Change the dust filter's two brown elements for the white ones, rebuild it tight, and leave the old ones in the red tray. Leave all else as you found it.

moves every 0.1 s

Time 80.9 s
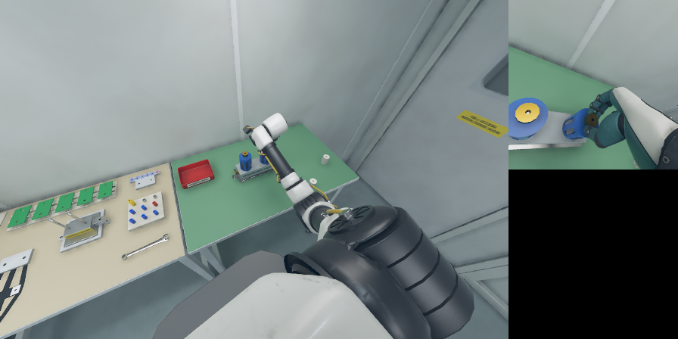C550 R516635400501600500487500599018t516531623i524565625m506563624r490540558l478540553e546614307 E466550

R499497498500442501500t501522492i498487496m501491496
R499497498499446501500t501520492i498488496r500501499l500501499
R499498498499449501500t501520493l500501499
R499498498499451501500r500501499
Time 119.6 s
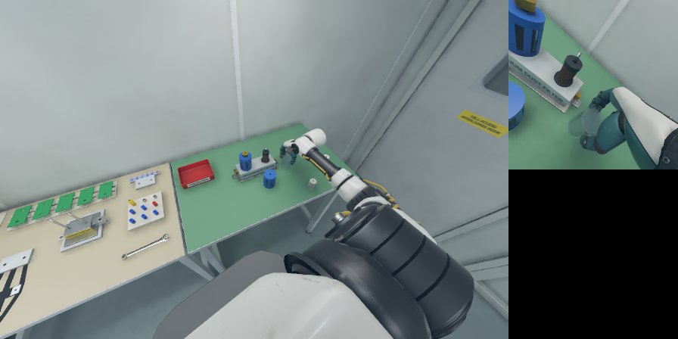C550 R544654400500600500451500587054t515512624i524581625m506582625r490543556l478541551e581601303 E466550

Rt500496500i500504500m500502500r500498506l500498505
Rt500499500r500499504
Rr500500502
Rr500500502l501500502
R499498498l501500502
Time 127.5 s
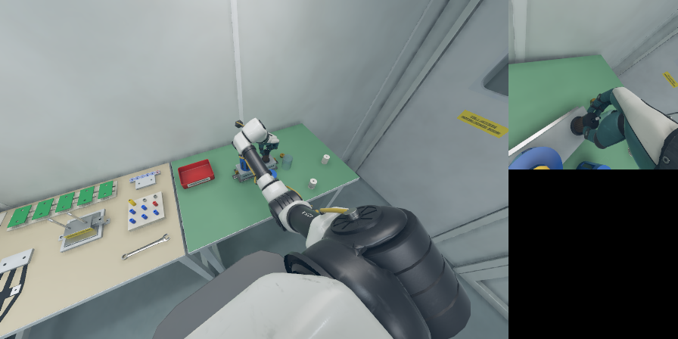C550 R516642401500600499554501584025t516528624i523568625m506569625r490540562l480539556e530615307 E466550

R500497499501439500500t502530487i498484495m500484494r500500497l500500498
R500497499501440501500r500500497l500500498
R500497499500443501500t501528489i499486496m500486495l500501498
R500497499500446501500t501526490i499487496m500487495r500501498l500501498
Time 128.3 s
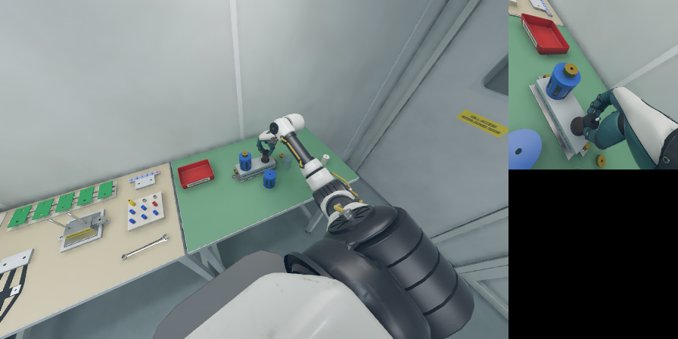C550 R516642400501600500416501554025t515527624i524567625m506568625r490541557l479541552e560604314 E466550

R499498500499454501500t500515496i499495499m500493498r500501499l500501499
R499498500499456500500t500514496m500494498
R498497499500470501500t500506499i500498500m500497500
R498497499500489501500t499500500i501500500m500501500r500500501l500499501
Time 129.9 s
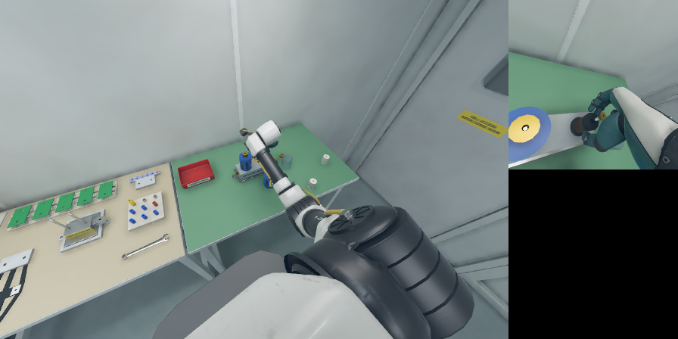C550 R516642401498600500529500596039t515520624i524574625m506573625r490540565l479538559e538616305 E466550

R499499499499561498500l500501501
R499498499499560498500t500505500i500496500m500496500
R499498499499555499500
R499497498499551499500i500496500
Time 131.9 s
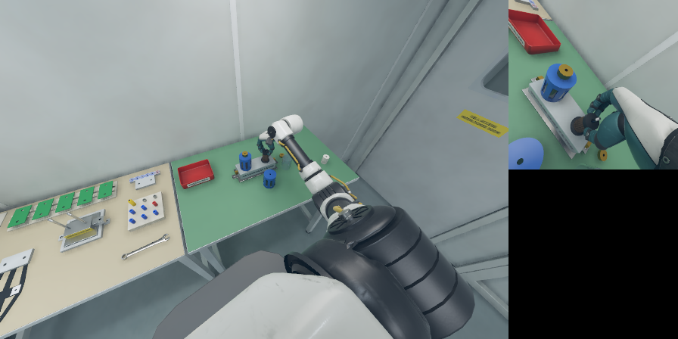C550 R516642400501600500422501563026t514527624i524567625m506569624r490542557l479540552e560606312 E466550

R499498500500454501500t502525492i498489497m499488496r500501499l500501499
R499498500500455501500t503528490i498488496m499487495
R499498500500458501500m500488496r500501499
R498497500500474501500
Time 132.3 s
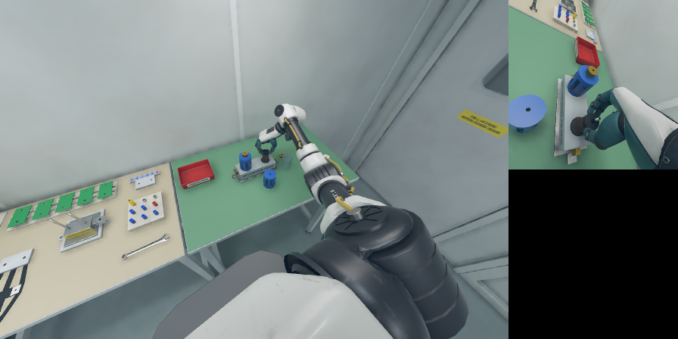C550 R516642401500600500400500505025t515527624i524566625m506568624r490542556l478541551e551597324 E466550

R498497499500490500500
hold
hold
R498498499500501500500t501519494i499492498m500492497
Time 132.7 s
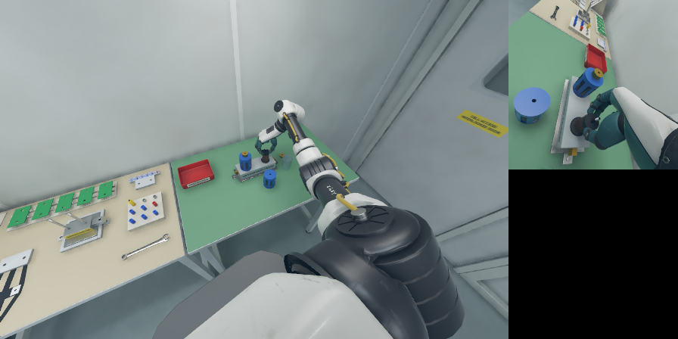C550 R516642400500600500400500496025t515527624i524566625m506568625r490543555l478541551e549595326 E466550

R498498499500505500500t500506499i500498500m500498500
R498498499500521500500t500499500i500501500m500501500
R498498499500537500500t500497500i500504500m500503500
R499498498500545501500t500497500i500505500m500505500
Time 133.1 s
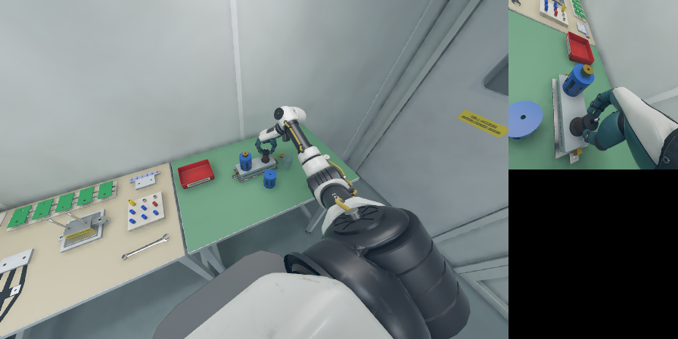C550 R516642401501600500405501531031t514523624i524569625m506570625r490543555l478541551e555600320 E466550

R499498498500548501500
R499498498500547500500t501497500m500501500r500500501l500500501
R498499498500548500500m500501500r500499504l500499503
R498499499501549500500i499501500r500497505
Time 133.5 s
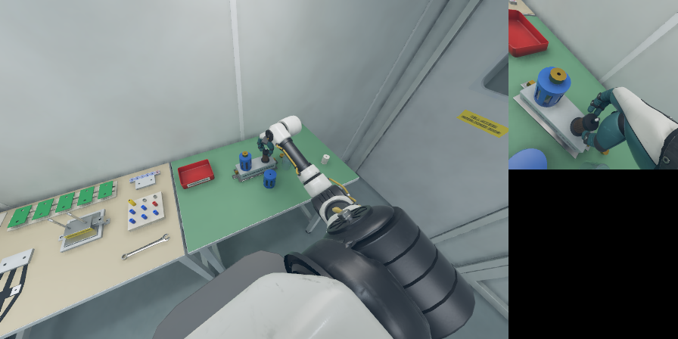C550 R516641400500600500446500584037t515521624i524572625m506573625r490542558l478541553e559609309 E466550

R498499499500552500500t500499500r500498506l501498505
R499499500500555499500i500501500l500500503
R499499500500558499500l500500503
R499499499500560499500i500501500r500500502l500500502
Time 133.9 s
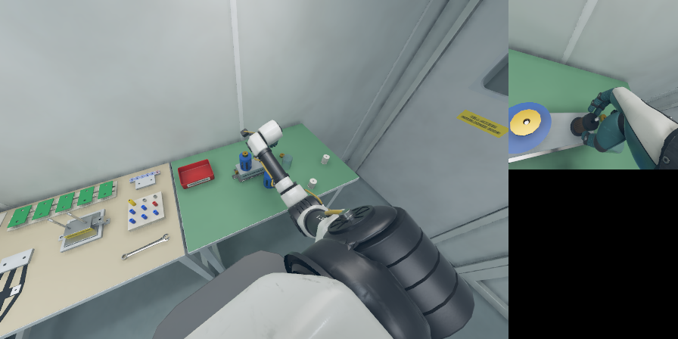C550 R516642401498600500523500597038t515520624i524573625m506574625r490540563l478540557e542616305 E466550

R499498499499561498500r500500502
R499498499499561498500r500500502l501500501
R499498499499559499500t500504500i500496500m500496500r500500502l501499502
R500498499500554499500
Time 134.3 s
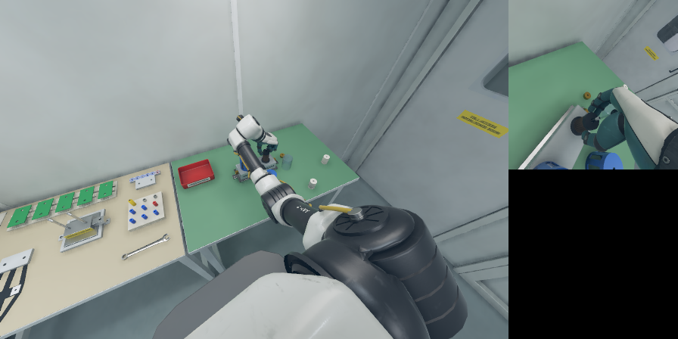C550 R516642401498600500588501547035t515522624i524572625m506572625r490540566l479539559e521609312 E466550

R500497499499549498500t500504500i500496500m500496500
R500497498499533499500t500504500i500496500m500501500
R499497497i500496500m500501500
R499498497500489500500t500501500i500499500m500498500
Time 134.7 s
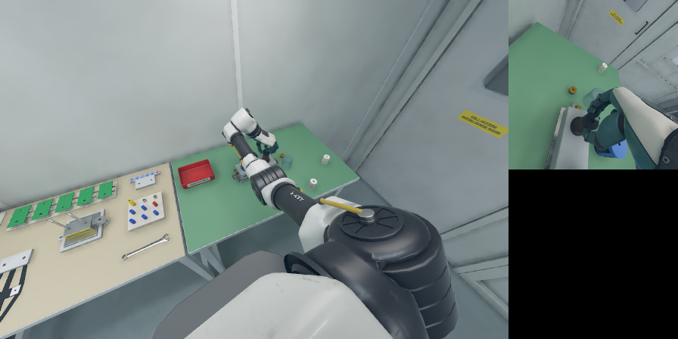C550 R516641401500600500599500512030t515525624i524569626m506572625r490540566l479539560e513598320 E466550

R499498497500468500500t502521493i498490497m499488496r500500498l500501498
R500498497500455500500t504539483i497479493m499479492r500500497l500500497
R500498498500447500500t506547475i497473490m499475489l501500497
R500498498500442500500t505544476m500477490r500500497l501501497
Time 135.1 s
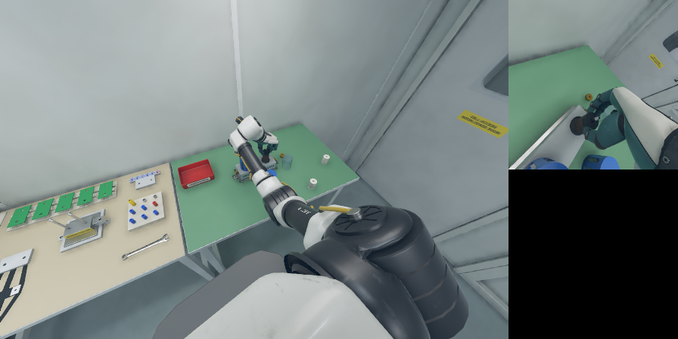C550 R516642401500600499570501571024t515528624i525568625m506568625r490540563l479539557e523611310 E466550

R500498499501439500500m500477490r500500497l501501497
R499498499501439500500t505539481i495478492m499480491
R499498499500440500500t505532487i495483495m498483494r500500497l500500498
R499498499500442500500t505525491i496487496m498487495l500500498
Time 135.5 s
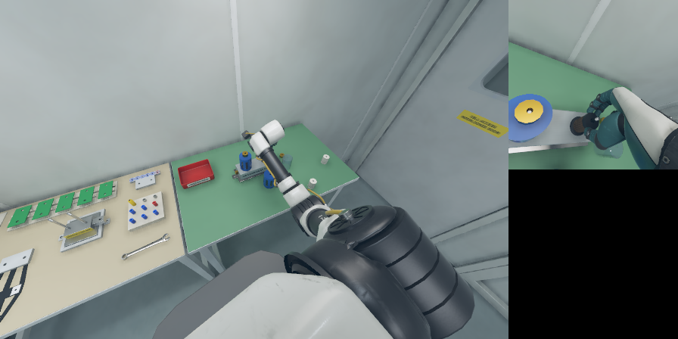C550 R516642401501600500491500600025t514528624i524568625m506568625r490540560l479540554e544616305 E466550

R499498499500445501500t505517495i498490497m500491497r500501497l500500498
R499498499500448501500t503509498i498494499m500495499r500501497l500501498
R499498499500450501500t503507499i499495499m501497499
R499498498500452501500t502507499i499496499r499501499
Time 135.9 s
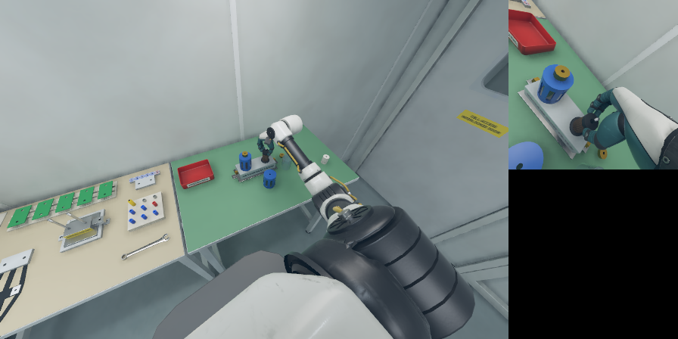C550 R516641401501600500426500567027t516526624i524568625m506568625r490541557l479541551e559608310 E466550

R499498498499453501500t502514497i499492498m500495498r499502500l500501500
R499498498499454501500t502522494i498489497m500491497
R499498499500454500500t503527491i498486496m500488496
R498498498501462501500t502517495i499491498m500493498
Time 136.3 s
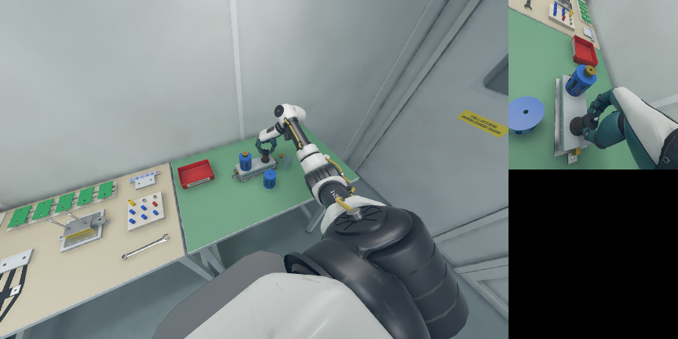C550 R516641401501600500400501508026t516526624i523567625m506567625r490542557l478542551e553598322 E466550

R498498498500479501500t500502500i500499500m500499500r500499500
R499498498500501500500t499498500i500502500m500503500
R499498497500525499500t499496500i500505500m500505500
R500499497500541499500t500496500i500505500m500506500
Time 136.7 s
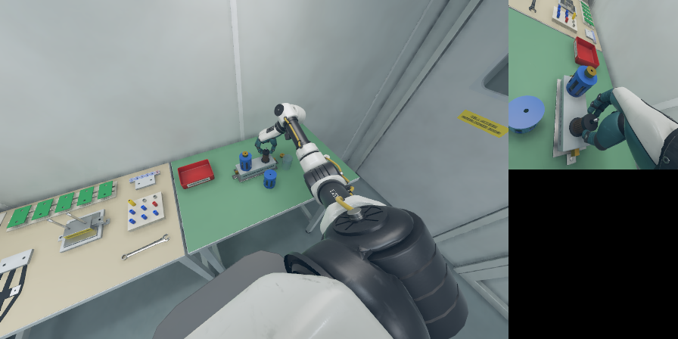C550 R516641400501600499402501520034t515522625i524571625m506571625r490542557l478542551e553598322 E466550

R500499497500546500500i500504500m500503500
R499498498501546501500r500500502l500499501
R498498499501547500500t500499500r500500504l501498505
R498498499501549500500m500501500r500499503l500499504
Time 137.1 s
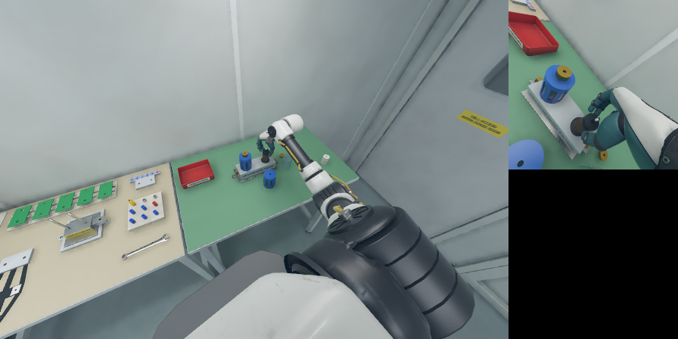C550 R516641400500600499436501577038t516520625i524573625m506573625r490541560l479540554e560607311 E466550

R498499500501550500500t499500500r500497504l500499502
R499499499500553500500r500498503l501498503
R499499499500556499500r500499503
R499498500500558499500
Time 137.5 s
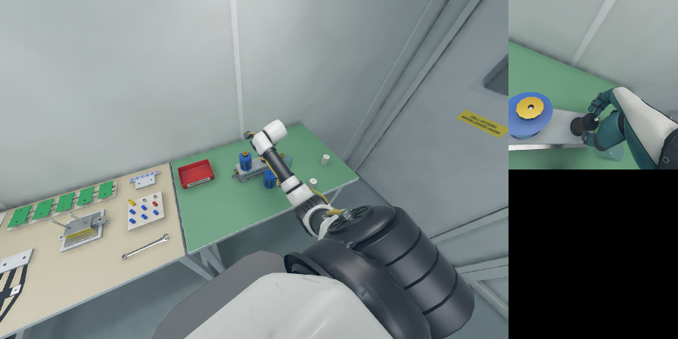C550 R516641401499600500508500600039t515520625i524573625m506574625r490539564l479538558e546615305 E466550

R499499500500560499500r500501502l500500501
R499498499499561498500
R499498499499561498500t500502500i500499500m500499500r500501502l500501502
R499498499500557498500t500506500i500495500m500496500l500501501
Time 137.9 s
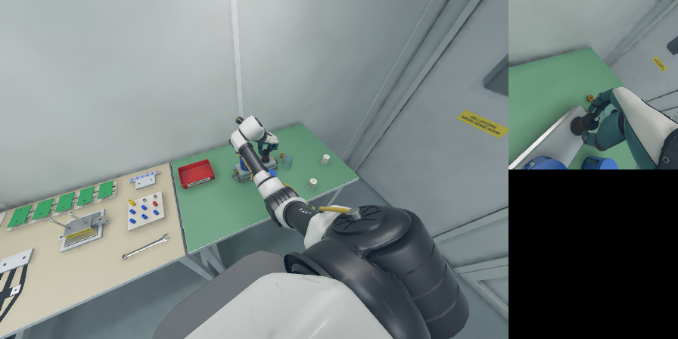C550 R516641401499600500581501558037t515521625i524573625m506573625r490540566l479539559e524611310 E466550

R500498499500552499500t500506500
R500497498499545499500t500506500i500495500m500496500
R500496498499527499500i500496500m500495500
R499497497500506499500t501509498i499495499m500496499r500500499
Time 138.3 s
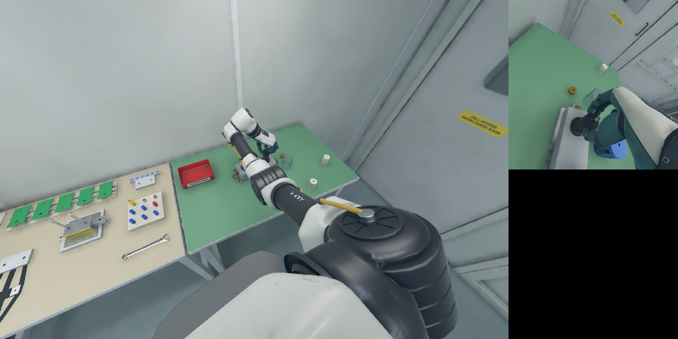C550 R516641401500600500599500511028t515526625i524568626m506570626r490540566l478539559e513598320 E466550

R499498497500482500500t503526490i498487496m500488495r500500497l500500498
R499498497500464500500t504536484i498482494m500483493l501500497
R500497497500453500500t502527489i498485495m500486494r500500497
R500497498500445500500t500526491i498484496r500500497l501501497
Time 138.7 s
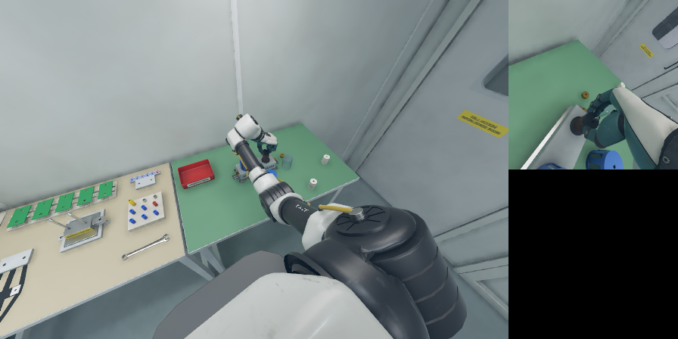C550 R516642400500600500580500560025t517529624i524568625m506569625r490540563l479539557e520608312 E466550

R500497499500441500500t500524492i498485496m499486495r500500497
R500497498500439500500t499521493i498487496m499489496r500500497l500500498
R500497498500438500500t499517495i498491498m500491498r500500497l500500498
R500497498501440501500t499513496i499493498m500493498l500500498
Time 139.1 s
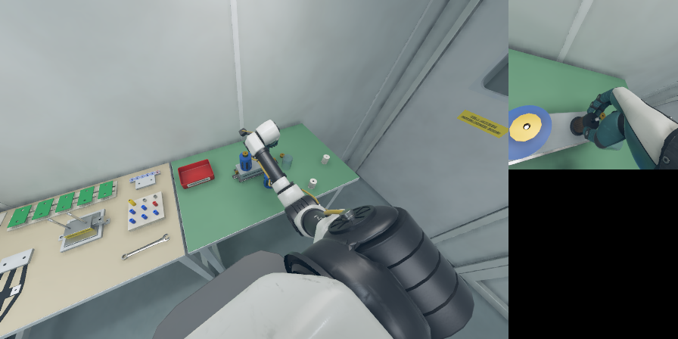C550 R516642400501600499506501600025t516528624i524567625m506569625r490540559l479540554e540616305 E466550

R500497499501442501500t499511497i499494498m500494498r500501498l500501498
R500497499500446501500t499511497m500494498r500501498l500501498
R500497499500448501500t499514496i499493498m500493497
R500497499500450501500t500520494i499490498m500490497r500501499l500501499
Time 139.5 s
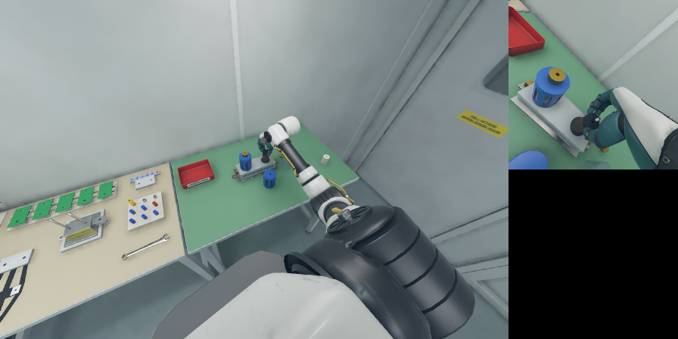C550 R516642400501600500435501576026t515527624i524567625m506569625r490541557l478541551e558610309 E466550

R500497499500452501500t501524492i498488497m500488496
R499497500500453501500t502526491r499502499
R499497500500454501500t501524492
R500497500500454501500t501521494i499491498m500490497
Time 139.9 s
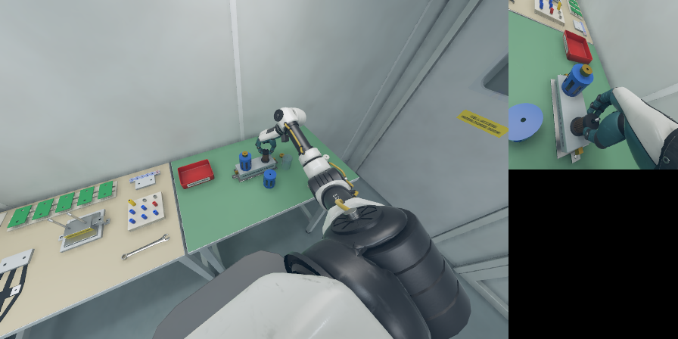C550 R516642400501600500402501519025t515527624i524566625m506568625r490543556l478542551e556600319 E466550

R499497500499467501500t500510498i500496499m500495499
R498497499t499500500i499500500m500501500r501499500
R499497499500509500500t499498500i500502500m500503500
R499498499500530500500t499497500i500505500m500505500
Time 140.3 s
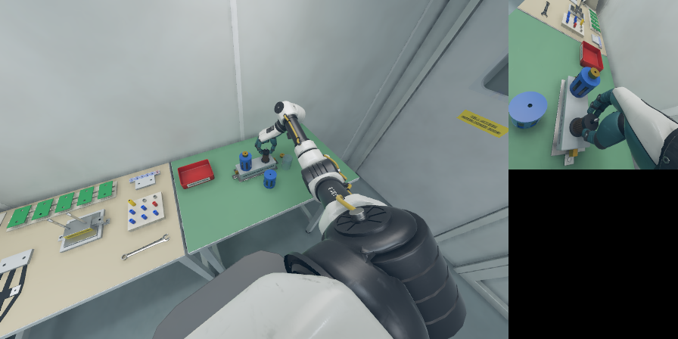C550 R516641400500600500400500509030t516524625i524568625m506570625r491542556l478542551e551596324 E466550

R500498498500543500500t499495499i500506500m500505500r500499502l500499502
R499498497500547500500i500506500m500502500r500499506l501498503
R498498498501547500500i500503500l501498505
R498498499501548500500t500499500m501500500l500499503
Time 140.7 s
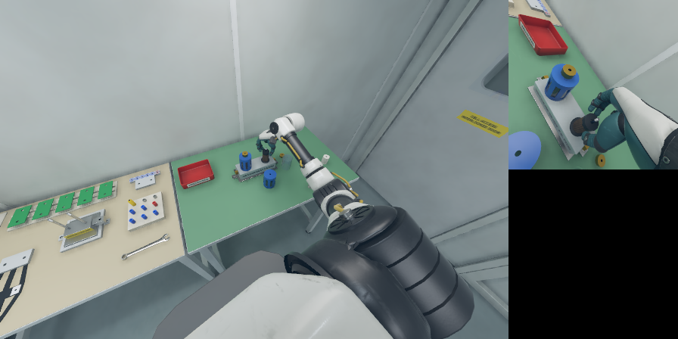C550 R516641400500600500427500568039t515520624i524574625m506573625r491541562l479539555e560605313 E466550

R498499499500549500500i500499500r499500502
R499499499500551500500r499500502l500500502
R499499499500554500500
R499499500500557499500r500500502
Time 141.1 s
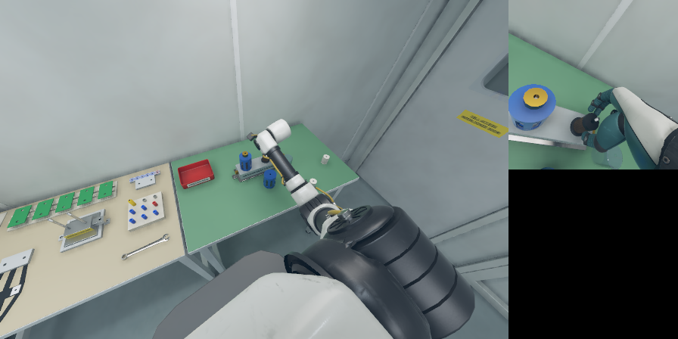C550 R515641401499600500493500600039t515519624i524573625m507573625r490541564l478539557e550615305 E466550

R499499500500559499500r500500502l500500502
R499499499500561499500
R499499499499561499500
R499498499499560499500t500504500i500495500m500496500r500500501l501500501
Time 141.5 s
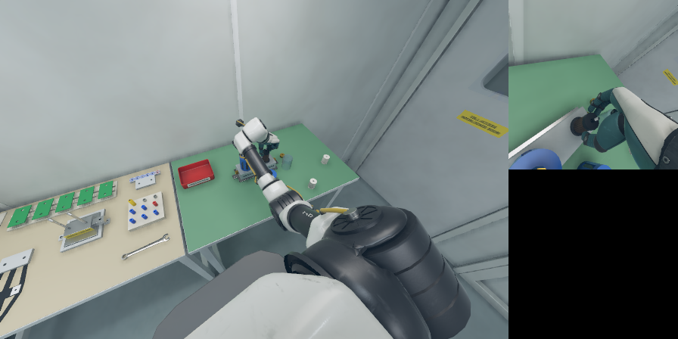C550 R516641401498600501571501570039t515520624i524573625m507573625r490541566l478539559e528614308 E466550

R499498499499556498500t500505500m500495500
R499498499499551498500i500495500m500495500
R500497498499541499500t500504500i500499500m500501500
R499497497499523500500t500503500i500501500m500501500
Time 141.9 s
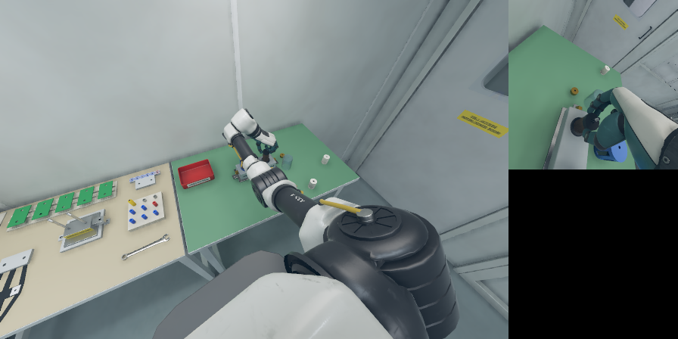C550 R516641401500600501599500512030t515525624i524569626m507571626r490541566l479539560e514600319 E466550

R499497496499508500500i499497499m500497499
R500498497t502520494i498488497m499488496r500500498l500500498
Rt503530489i498482495m499482494r500500497
Rt504534486i497480494m499482493l501500497
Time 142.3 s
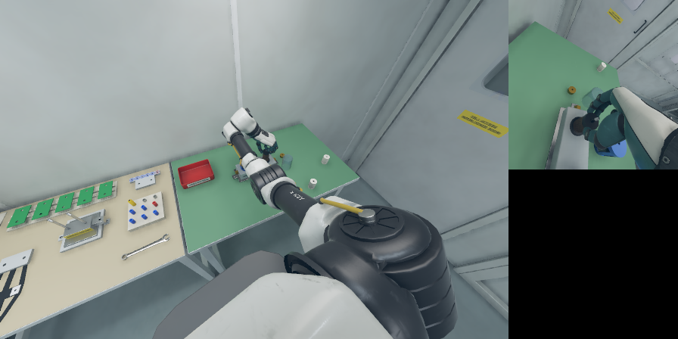C550 R516641401500600500600500509025t516528624i524567625m506568625r490541564l479539558e512597320 E466550

R499497498500499500500t504535484i497480493m499482492r500500497
R499497498500497500500t504537483i497479493m499480492r500500497l501501498
R499497497500483500500t503534485m500481492l500500498
R499498497500466500500t502529489i498482495m500484494r500500497l500500498
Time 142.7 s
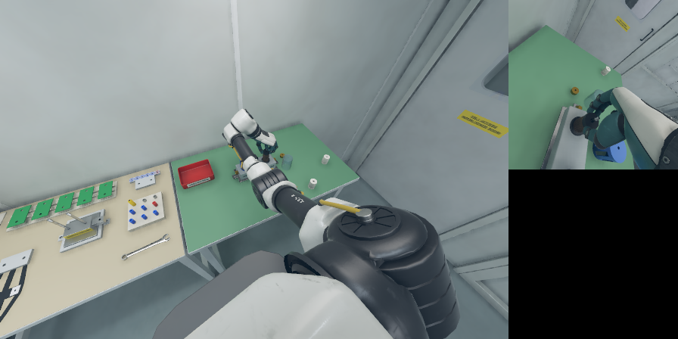C550 R516641400500600500597500525024t516529624i525567625m506568625r490540561l479540555e514600318 E466550

R500498498500454500500t501522493i498486496m500487496l500500498
R500498498500446500500t500514496i498490497m500491497r500501497l500501498
R500498498500442500500t499509498i498493498m500493498r500501497l500501498
R500498498500439500500t499506499i499495499m500495499l500501498
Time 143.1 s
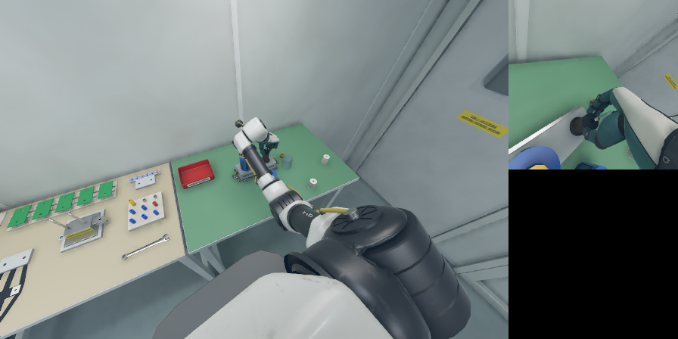C550 R516641401500600499552500586026t515527624i524567626m506568625r490541558l478541552e528614308 E466550

R499498498500439500500t499505499m500496499r500501498
R499498498501440501500t500508498l500501499
R500498498500441501500t500512497i499493498m500494498r500502499
R500498498500444501500t501513497m500493498
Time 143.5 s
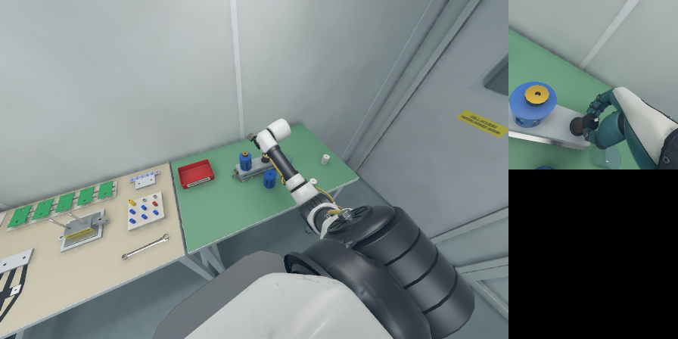C550 R516641401501600500470501595026t515526624i524566625m506568626r490543556l478542551e550614306 E466550

R499498498500447501500t501516496i498491498m500492497
R500498498500450501500t502517495m500491497
R500498499500452501500
R500498499499453501500t502516496
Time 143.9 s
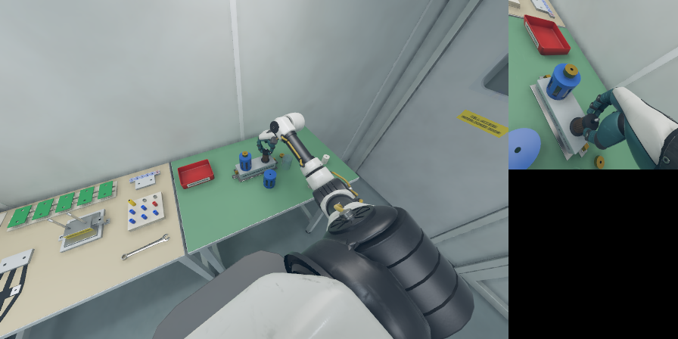C550 R516641400501600500415501552025t515526624i524566626m507568625r490543556l478542551e560605313 E466550

R500498499499454501500t502515496i499492498m500493498
R500498500500455501500t501514496
R499498499500464501500t500508498i499496499m500496499
R499498498500481500500t499501500i500499500m500499500
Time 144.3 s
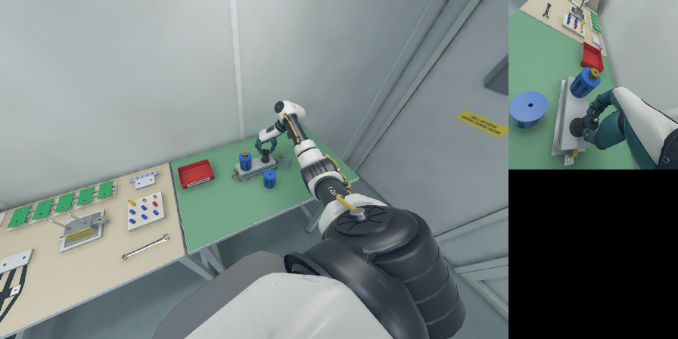C550 R516641400500600499400500498027t515525624i524566626m507567625r490543556l478542551e550595325 E466550

R499498498501504499500t499499500i500502500m500503500
R500498499501527499500t499497500i500505500m500505500
R500498498500541500500t500496500i500509500m500507500r500499502l500499501
R500498498500546500500t500496500m500504500r500497503l501498503
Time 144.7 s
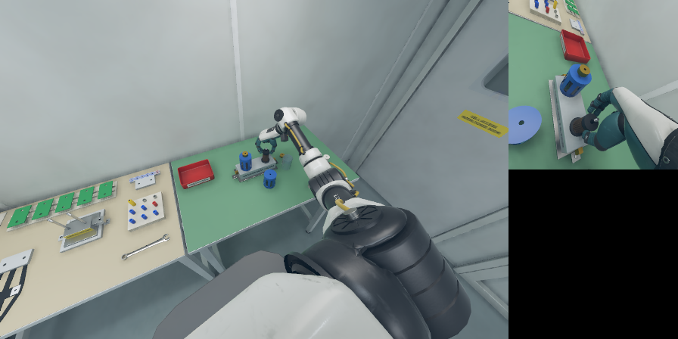C550 R516641400500600499407501537037t515521624i524573626m507573625r490542557l478541552e557600319 E466550

R499498498501547500500t500498500i500503500r500497504l501497504
R498498498501547500500r500499506l501499505
R498499499501548500500r500500505
R498499500500551500500r500500504l500500502
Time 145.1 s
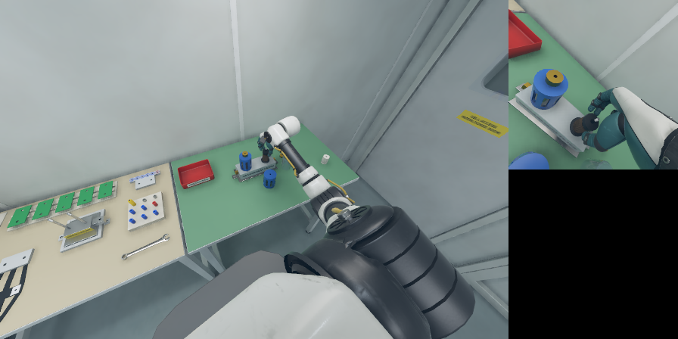C550 R516641400500600500452500588039t515520624i524574626m507574625r490540564l479539557e558610309 E466550

R499499499500553500500l500500502
R499498499500557500500r500500502
R499499499500559499500l500500502
R498499500500560498500
